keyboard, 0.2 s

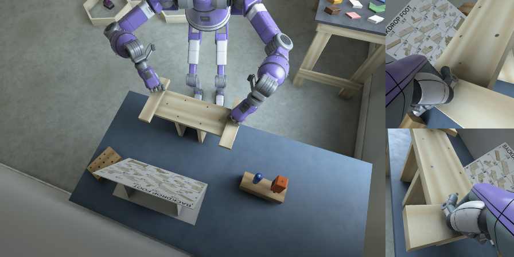R -252 1011 669, 0 100 0, 48 1 -88, 0, tips 40 82 86, 20 44 64, 6 39 63, -10 38 59. L 121 1014 493, 0 100 0, 83 0 56, 0, tips 38 -81 85, 20 -43 64, 5 -40 64, -10 -38 59. Base. Camera 1194, -7 91 41, 100 8 0

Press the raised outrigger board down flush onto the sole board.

R> a11 r1 s26 L> thumb 1 0 0
